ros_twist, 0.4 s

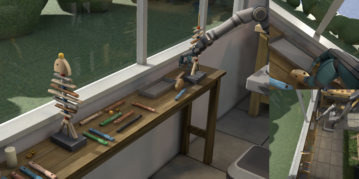R 505 339 145, 0 24 -97, 100 0 0, 22, tips 13 16 104, 13 63 106, 5 37 62. Base. Camera -600 2101 957, 59 -69 -42, -76 -65 0

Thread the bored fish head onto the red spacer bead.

twist: {linear: {x: 0.044, y: -0.022, z: -0.113}, angular: {x: -0.05, y: 0.00, z: 0.05}}
gripper: {position: 0.022}
thumb: {thumb_x: 0.000, thumb_y: 0.000, thumb_z: 0.000}
index: {index_x: 0.000, index_y: 0.000, index_z: 0.000}
middle: {middle_x: 0.000, middle_y: 0.000, middle_z: 0.000}
cmd_vel: {linear: {x: 0.000, y: 0.000}, angular: {z: 0.000}}
